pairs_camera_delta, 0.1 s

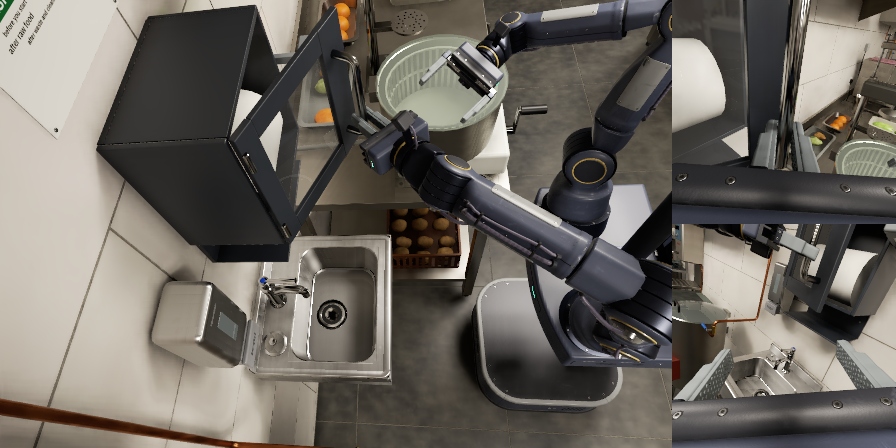R 233 -268 966, -71 69 -17, -71 -70 11, 110. L 49 -195 829, -54 -60 59, 81 -57 16, 14. Camera 2035, -16 -48 -86

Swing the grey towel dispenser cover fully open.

R: position x=+0 y=+0 z=+0 rotation rx=+0.1 ry=-0.1 rz=+0.1 | L: position x=+30 y=+23 z=-19 rotation rx=+0.7 ry=+2.2 rz=+3.9 grip=-14
